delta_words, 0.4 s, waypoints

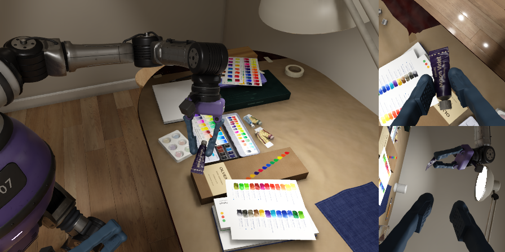R -141 510 259, 69 -13 71, -11 -99 -8, 24. L 29 494 463, -5 90 -44, -97 6 23, 19. Camera 726, 0 67 74, 100 0 0

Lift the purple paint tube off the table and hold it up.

R right 15 up 7 away 15 tipaway 7 tipright 5 L left 66 up 16 near 86 tipnear 5 cw 20 tipleft 2 close 6
